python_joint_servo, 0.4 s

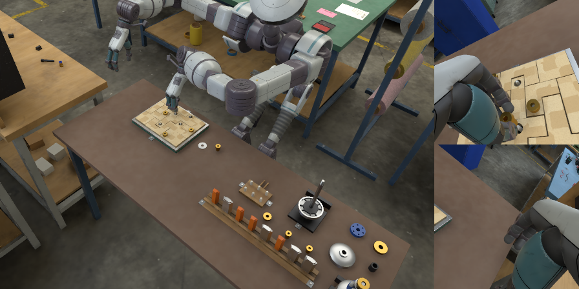R joints 145 100 -100 116 87 -66 8, 579 -557 206, 0 0 -100, 99 17 0, 79, tips 21 8 153, 30 108 155, 6 107 155. L joints 127 -4 -99 111 64 -106 133, 531 -246 85, 0 0 -100, -94 -34 0, 15, tips 22 -40 153, 29 -76 154, 5 -74 154. Torso joints 351. Base. Camera 1453 703 1243, -55 -40 -73, -64 77 6
right.servo_j([2.528, 1.741, -1.738, 2.029, 1.525, -1.152, 0.136])
right.gripper.move(0.079)
right.move_thumb(0.021, 0.008, 0.153)
right.move_index(0.030, 0.108, 0.155)
right.move_middle(0.006, 0.107, 0.155)
left.servo_j([2.217, -0.065, -1.726, 1.936, 1.120, -1.849, 2.318])
left.gripper.move(0.015)
left.move_thumb(0.022, -0.040, 0.153)
left.move_index(0.029, -0.076, 0.154)
left.move_middle(0.005, -0.074, 0.154)
torso.move(0.351)
base.move(0.000, 0.000, 0.000)

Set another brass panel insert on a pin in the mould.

right.servo_j([2.529, 1.741, -1.736, 2.029, 1.526, -1.154, 0.136])
right.move_middle(0.006, 0.108, 0.155)
left.servo_j([2.195, -0.064, -1.719, 1.937, 1.097, -1.863, 2.315])
left.gripper.move(0.000)
left.move_thumb(0.022, -0.048, 0.151)
left.move_index(0.029, -0.070, 0.152)
left.move_middle(0.006, -0.072, 0.153)
torso.move(0.350)
